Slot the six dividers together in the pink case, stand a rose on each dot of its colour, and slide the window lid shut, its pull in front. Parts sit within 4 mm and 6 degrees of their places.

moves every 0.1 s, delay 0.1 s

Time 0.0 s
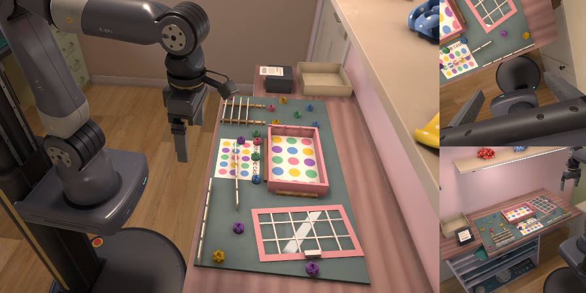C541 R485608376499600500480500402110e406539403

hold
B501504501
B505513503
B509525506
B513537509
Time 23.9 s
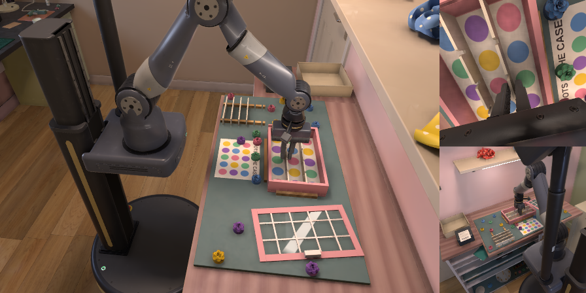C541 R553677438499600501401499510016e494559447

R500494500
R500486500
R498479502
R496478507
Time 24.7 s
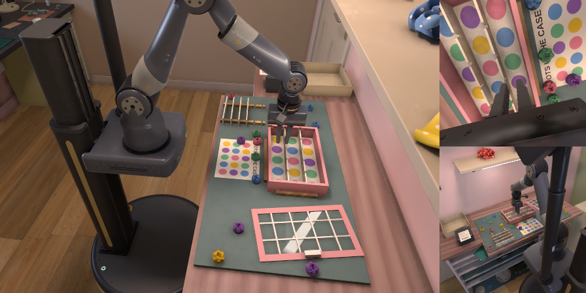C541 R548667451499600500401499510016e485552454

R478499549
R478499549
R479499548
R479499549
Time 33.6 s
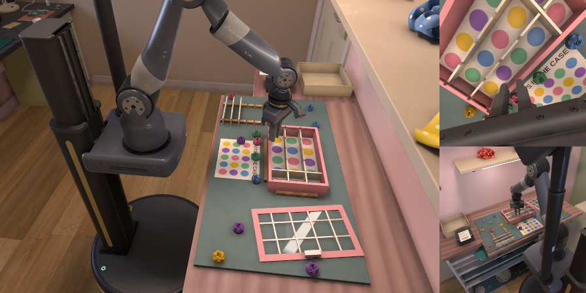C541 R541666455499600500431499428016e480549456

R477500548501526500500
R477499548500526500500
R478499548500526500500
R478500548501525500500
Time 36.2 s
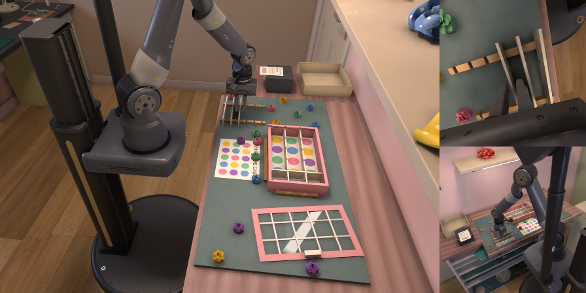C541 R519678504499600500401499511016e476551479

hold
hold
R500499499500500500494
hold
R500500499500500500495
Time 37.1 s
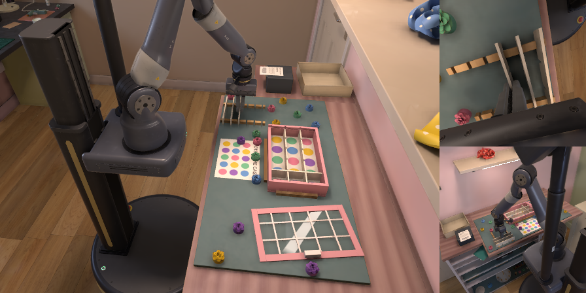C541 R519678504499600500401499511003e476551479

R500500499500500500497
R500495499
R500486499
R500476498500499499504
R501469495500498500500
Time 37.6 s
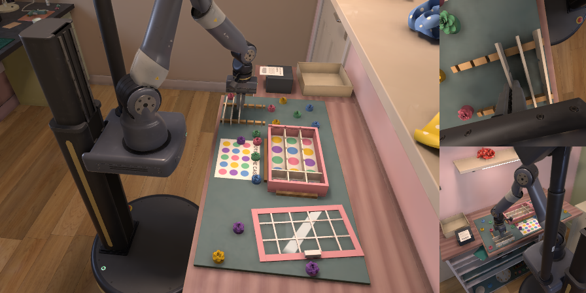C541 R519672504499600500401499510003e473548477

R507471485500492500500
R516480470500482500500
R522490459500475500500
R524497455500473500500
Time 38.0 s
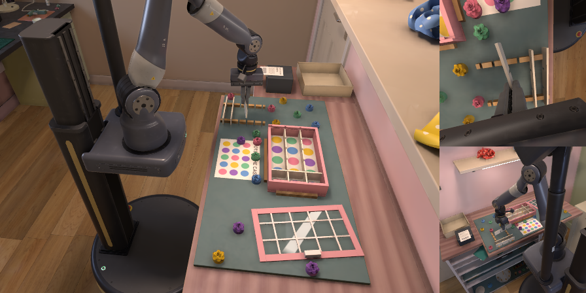C541 R525663493499600500401499487003e470546469

R526499452499471500500
R526500451499471500500
R526500452500471500500
R526500453500471500500
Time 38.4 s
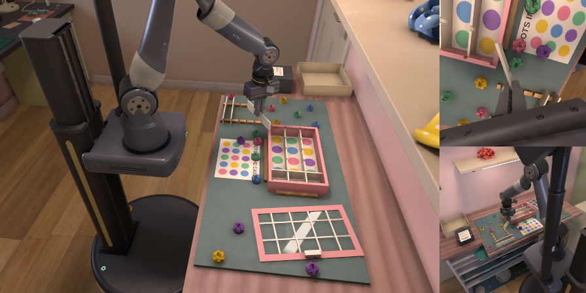C541 R536663472498600501415499447003e476547462

R525500453499471499500
R525500453499471499500
R525499453500471500500
R525499454500471500500
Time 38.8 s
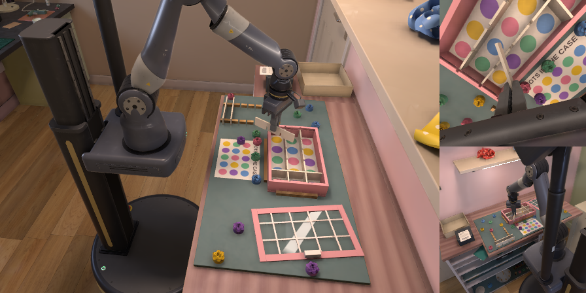C541 R547663452498600501446500416003e483551454

R525500454499471500500
R523501457499473500500
R519502465500478499500
R513504475500485499500
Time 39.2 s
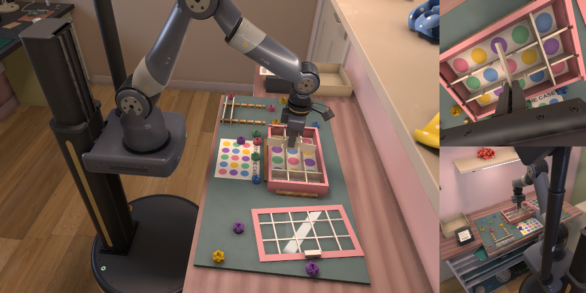C541 R557664434498600500482500402003e490556446

R507503486499491500500
hold
hold
hold
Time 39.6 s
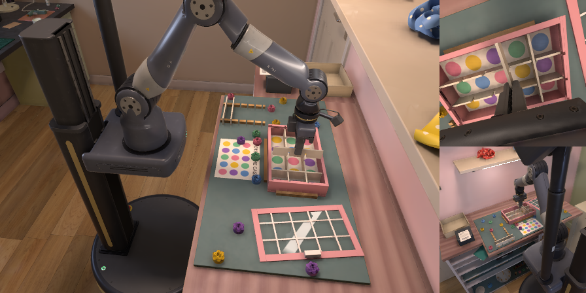C541 R559665431498600500490499401003e492558445

R499500500
hold
R498500500
R498500501
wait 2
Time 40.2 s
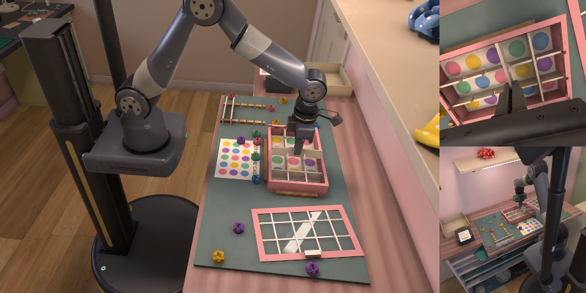C541 R559665431498600499489499401003e492558445

hold
R500504499501500499500
R500510499
R499513499
R499514500
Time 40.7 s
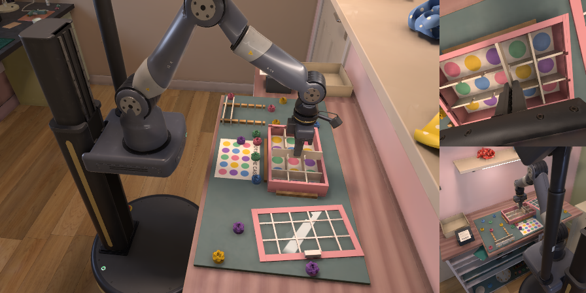C541 R559668431499600500489500401003e494559444

R499514500
R499515500
R499515499
R499513500
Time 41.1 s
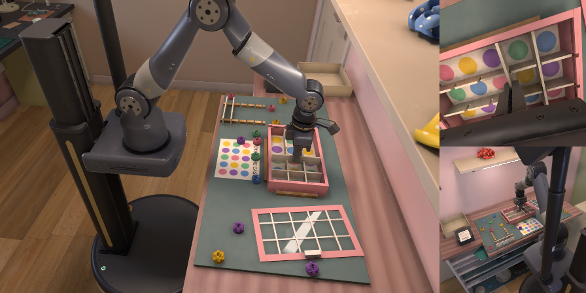C541 R559674431499600500489500401003e496561444

R499508500
R499503500
hold
hold
R499502500500500500513
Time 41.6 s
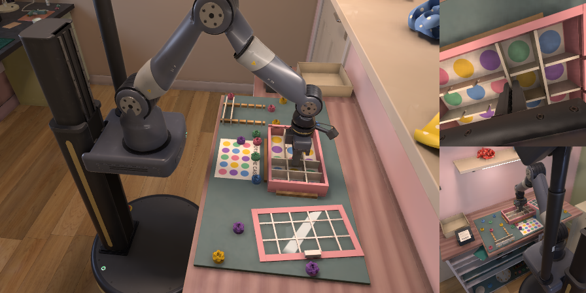C541 R559676431499600500489500401003e497562444

hold
hold
hold
R499493499
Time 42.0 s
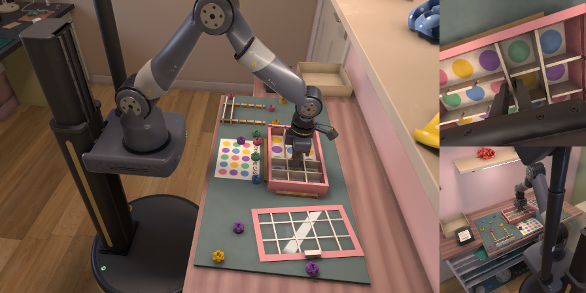C541 R559677431499600500489500401016e498562444

R499484499
R497479503500498500500
R494477508500495500500
R487481519500489500500
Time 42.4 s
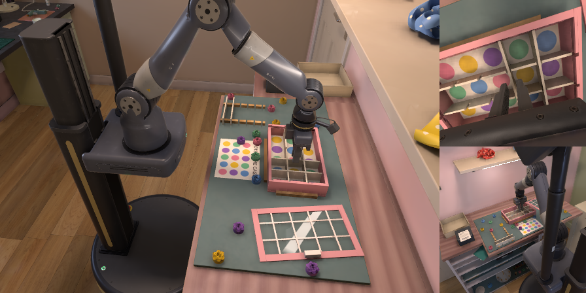C541 R558669432499600500493500400016e493559445

R478489532500480500500
R472495542500475500500
R469498546500472500500
R469499546500472500500
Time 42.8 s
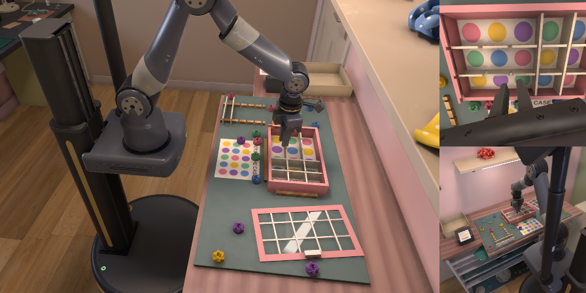C541 R547666449499600500527500404016e485552453

R469499547501471500500
R469499547501471500500
R469500545500472500500
R469500546500472500500
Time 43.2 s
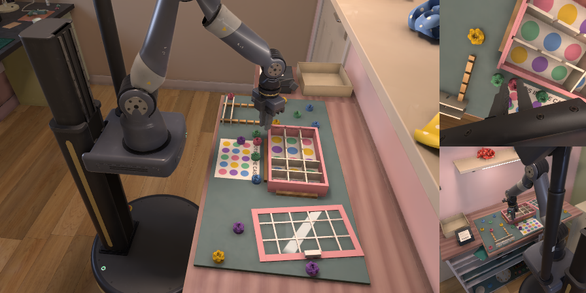C541 R534666469500600499565500424016e476547461

R469500546501472501500
R469499546501472501500
R469499546500472500500
R470501545500472500500
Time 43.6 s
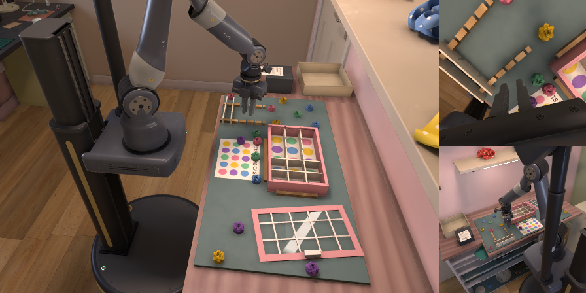C541 R521666489500600499591500458016e469545469

R472504543501474501500
R478507534501480501500
R486511521501487500500
R494510509501494500500
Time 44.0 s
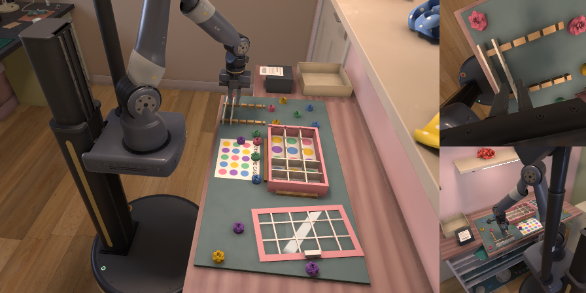C541 R512670504500600499599500488016e467546475

R498505502
hold
R500500499500500500500
hold
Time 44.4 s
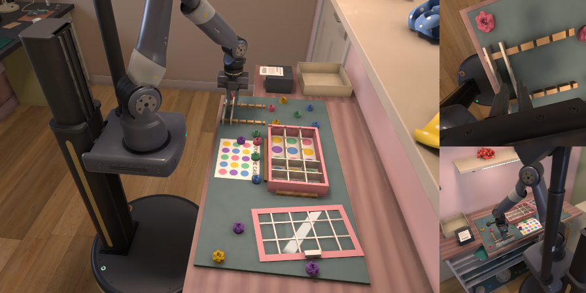C541 R511671505499600499599501489016e468546476

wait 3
R500499499
hold
R500499499
hold
hold
R500506499
R500513498
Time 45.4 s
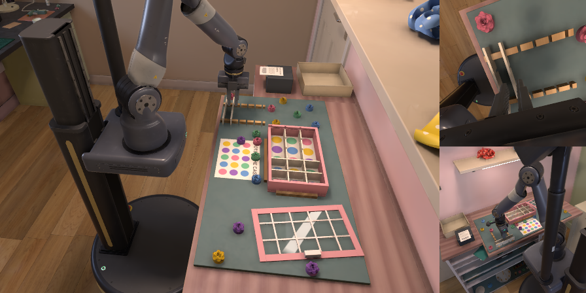C541 R512671505499600499599500489016e469547476

R499516498
R499514499
R499508500
hold
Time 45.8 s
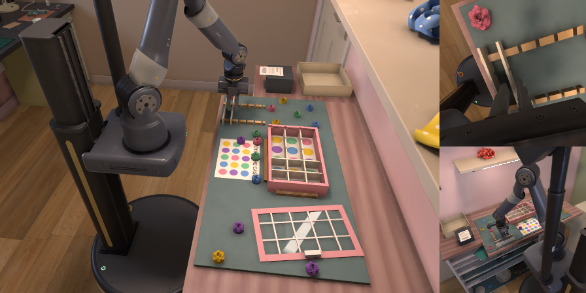C541 R512677504499600499599501489016e472549479

hold
R500499499
R500499499500500500494
hold
R500500499500500500495
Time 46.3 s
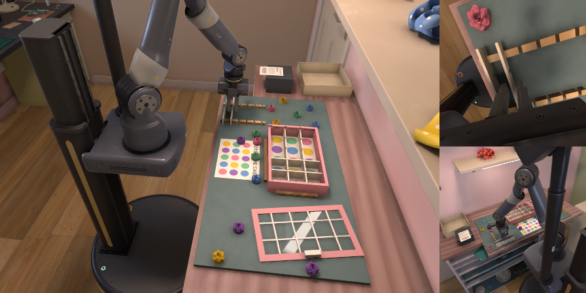C541 R512677505499600499599501489010e472549479

R500500499500500500497
R499499499500500500497
R499499499
R499498499
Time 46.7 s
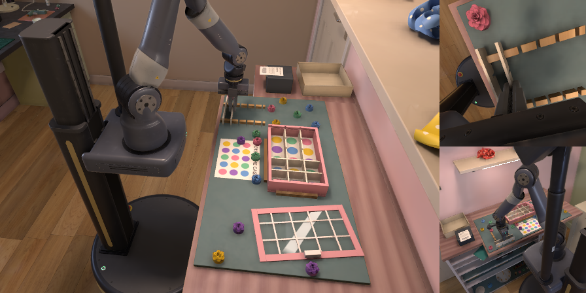C541 R512677505499600499599501489003e472549479

R500490499500500500497
R500480499
R503471496501503500500
R507468490500507500504
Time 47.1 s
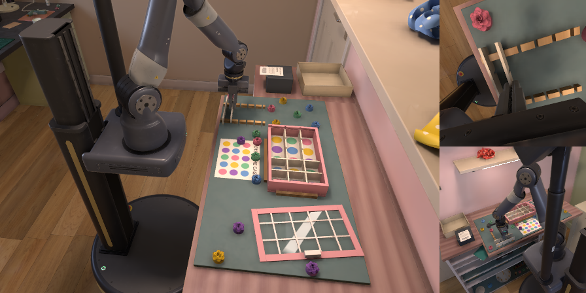C541 R512672504499600499599501489003e467546475

R518476476500516500500
R528487464500526500500
R533495457500531500500
R535499456500532500500
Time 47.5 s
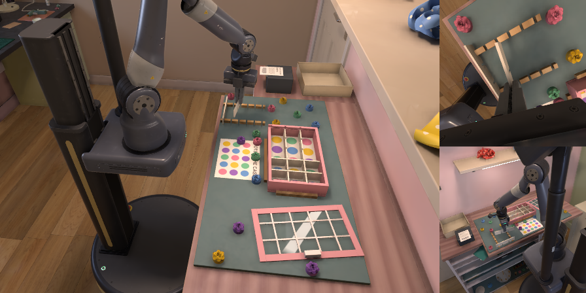C541 R521663493499600500592501461003e468545468

R536500455499532500500
R536500454499533500500
R535500455499533499500
R535500456499533499500
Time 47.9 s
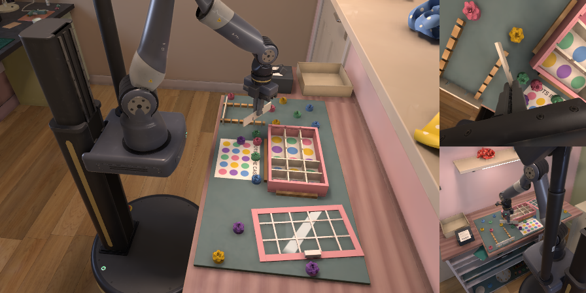C541 R536663474498600500563501422003e477548462

R535500455500533500500
R536500455500533500500
R534501457499531500500
R531501460499529499500
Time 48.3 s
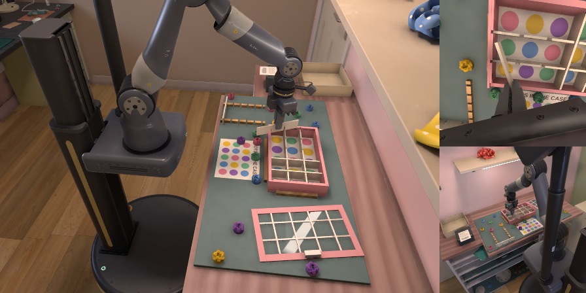C541 R551663455498600501518501402003e487553455

R523503470500522499500
R514504481500513500500
R507503491499506500500
hold
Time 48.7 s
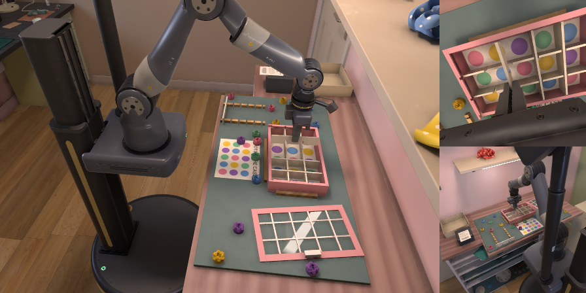C541 R560665443498600500490500401003e493557450

R499499500500500499500
hold
R499499500
hold
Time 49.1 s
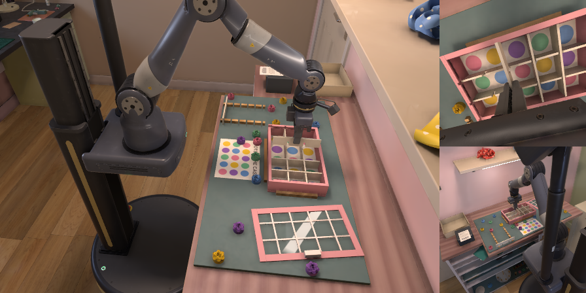C541 R561665443499600500489500401003e492557450

hold
R499499501
hold
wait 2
R499504500
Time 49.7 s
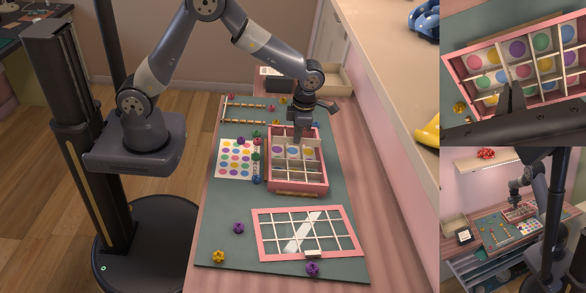C541 R561665444499600500489500401003e492557451

R498510500
R498514499
R499514499
R499514500
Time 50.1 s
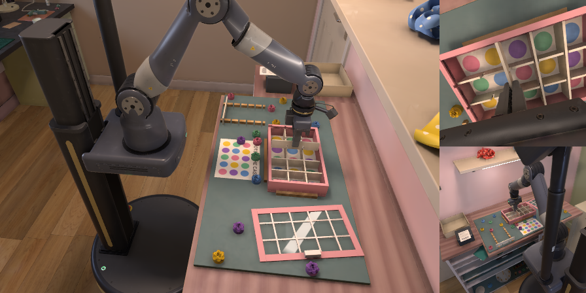C541 R560670444499600500489500401003e495559450

R499514500
R499516500
R499514500
R499509500
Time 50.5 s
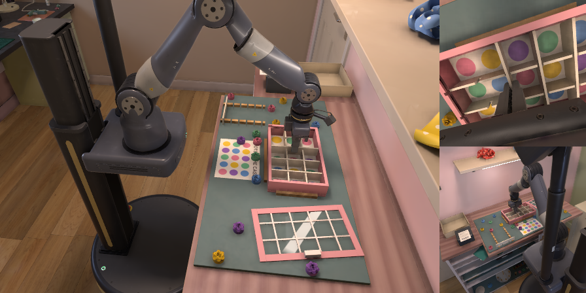C541 R560675444499600500489500401003e497561450

hold
hold
R499501500500500500513
hold
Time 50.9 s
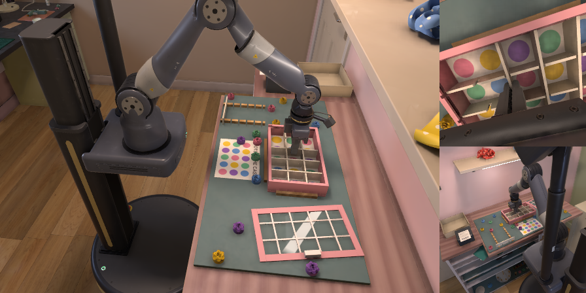C541 R560676444499600500489500401003e498562450

hold
R499500499
R499498499
R499490499
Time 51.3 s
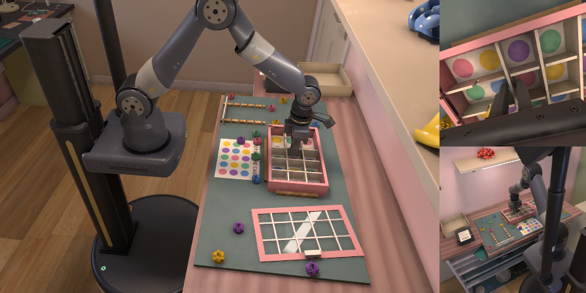C541 R560677444499600500489500401016e498562450

R499482501
R495478504500497500500
R490478509500493500500
R480485520500485500500
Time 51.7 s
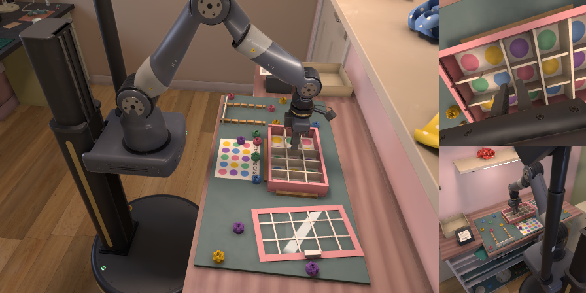C541 R559668446499600500494500400016e493558451

R471492531500478500500
R465496538500473500500
R463498539500471500500
R463499539500472500500
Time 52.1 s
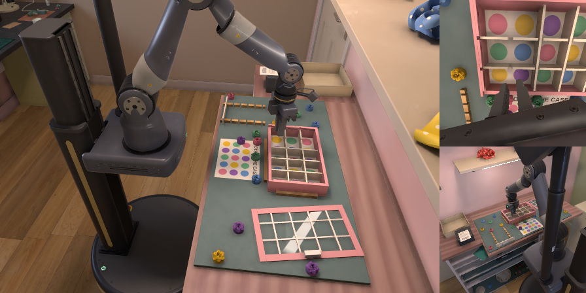C541 R545666461499600499532500405016e483551458

R464500539501472500500
R463500539501471501500
R464499538500472501500
R463499539500472500500
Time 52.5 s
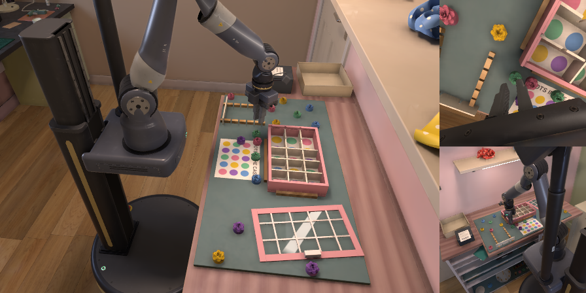C541 R529666478499600499568500427016e473546465

R464499539501472500500
R463500539501471500500
R464500539500471500500
R466502536500474501500
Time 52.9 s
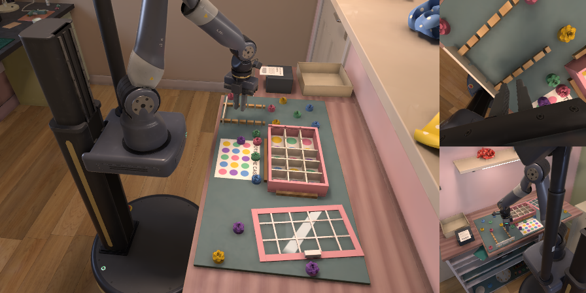C541 R514666495500600499593499462016e465544470

R469505533501476501500
R479509522501484501500
R489511512501491500500
R496508504
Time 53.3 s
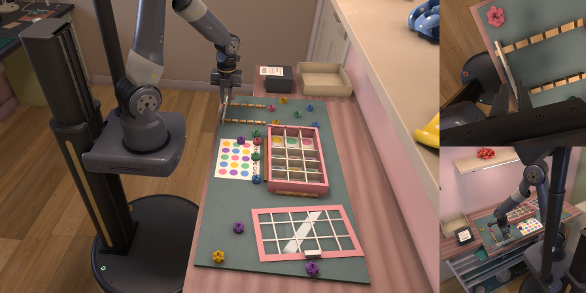C541 R504670505500600499599500488016e463545475

hold
R500500499
hold
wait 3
R501500498
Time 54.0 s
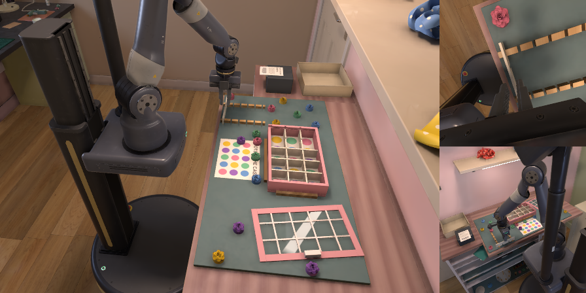C541 R504671506500600499599500488016e464545475

hold
hold
hold
R499506499
R499513499
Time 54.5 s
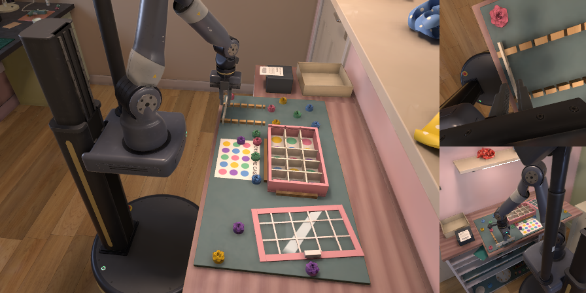C541 R505671505500600500599500488016e464545476

R499516500
R500513500
R499507499
R500502499
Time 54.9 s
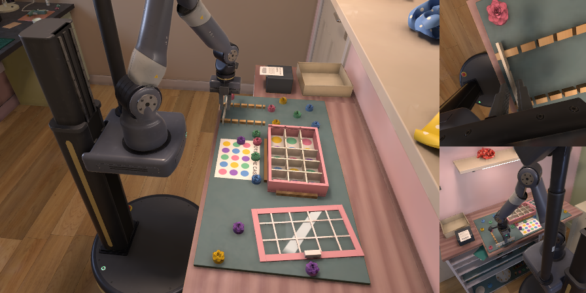C541 R504677505499600499599500488016e468547479

hold
hold
R499500499500500500494
hold
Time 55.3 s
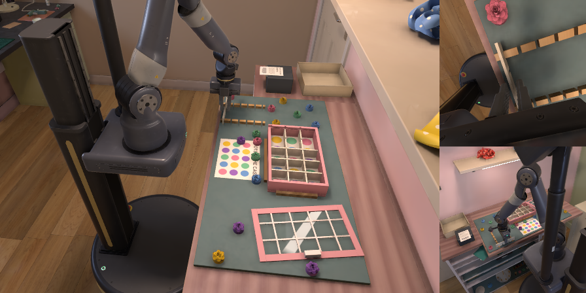C541 R504677505500600499599500488011e469547479

R499499499500500500496
R500499499
R500499499500500500497
hold
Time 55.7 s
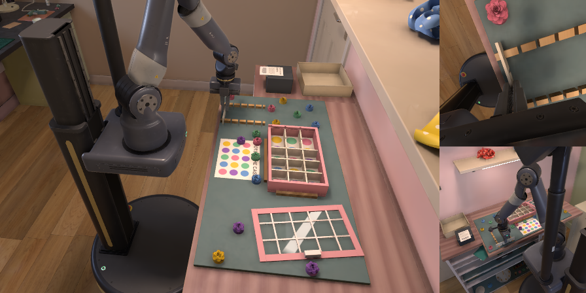C541 R504677505500600499599500488003e468547479

R499498499
R500490499
R500481499
R503471497500502500504
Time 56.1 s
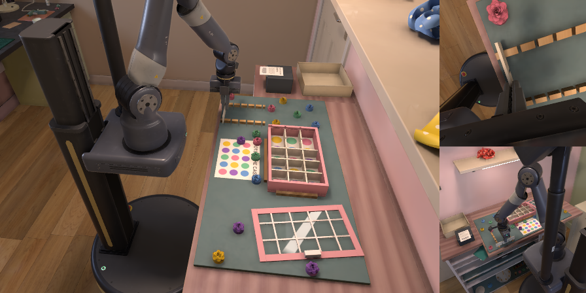C541 R504673505499600499599501488003e466546477

R508468492500506500500
R520476482500516500500
R533486472500526500500
R540494465500531500500
